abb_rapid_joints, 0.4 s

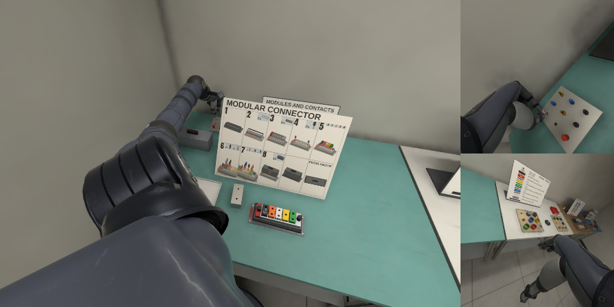R joints 19 123 -17 133 93 -42 42, 408 -364 337, 0 0 -100, 100 0 0, 96, tips 15 -12 123, 21 106 124, 4 106 125, -13 107 122, -28 104 102. L joints 13 56 21 48 54 -55 -19, 437 769 59, 0 0 -100, -87 -49 0, 0, tips 15 -37 124, 16 -54 126, 7 -45 64, -10 -42 56, -21 -40 51. Torso joints 739. Base. Head 59 49. Camera 91 67 648, 34 56 -75, 85 -52 0
T_ROB_R: MoveAbsJ [19.2,123.3,-16.7,132.6,92.6,-42.4,41.8], vmax, fine, tool0;
T_ROB_R: g_MoveTo 96.0;
T_ROB_R: Set_thumb [14.9,-12.0,123.1];
T_ROB_R: Set_index [21.1,105.6,124.2];
T_ROB_R: Set_middle [3.9,106.2,125.3];
T_ROB_R: Set_ring [-12.5,106.7,121.6];
T_ROB_R: Set_little [-28.2,104.4,102.2];
T_ROB_L: MoveAbsJ [12.9,56.1,20.7,47.6,54.1,-54.7,-19.2], vmax, fine, tool0;
T_ROB_L: g_MoveTo 0.0;
T_ROB_L: Set_thumb [15.0,-37.3,124.0];
T_ROB_L: Set_index [16.5,-54.3,125.6];
T_ROB_L: Set_middle [6.7,-44.7,63.6];
T_ROB_L: Set_ring [-9.5,-41.6,56.3];
T_ROB_L: Set_little [-21.3,-40.2,51.5];
Set_torso [738.9];
Set_base [0.0,0.0,0.0];
Set_head [58.7,48.8];

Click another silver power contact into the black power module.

T_ROB_R: MoveAbsJ [19.1,123.2,-16.7,132.5,92.6,-42.4,41.8], vmax, fine, tool0;
T_ROB_L: MoveAbsJ [-2.0,58.8,34.7,59.2,71.5,-70.7,-37.4], vmax, fine, tool0;
T_ROB_L: g_MoveTo 0.4;
T_ROB_L: Set_thumb [17.3,-47.6,120.8];
T_ROB_L: Set_index [18.5,-44.1,121.6];
T_ROB_L: Set_middle [6.7,-44.7,63.4];
T_ROB_L: Set_ring [-10.5,-43.5,55.5];
T_ROB_L: Set_little [-21.3,-41.1,50.6];
Set_base [0.2,0.0,0.0];
